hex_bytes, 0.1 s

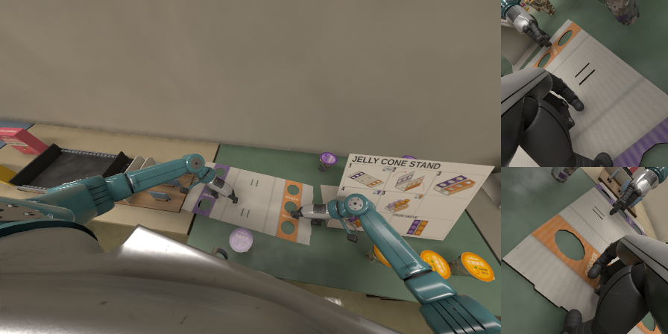R 213 665 226, -8 100 3, -96 -9 27, 30, tips 17 15 108, 16 77 107, 6 44 74. L -106 653 313, 1 100 1, -96 1 29, 43, tips 16 -7 118, 15 -86 120, 6 -43 74. Base. Head 19 53. Camera 665, 0 80 60, 100 0 0

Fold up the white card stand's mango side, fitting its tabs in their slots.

800800800800800800B7A7F78107F0800800800800800800800800800800800800971800800800800800800800800800800800800800800
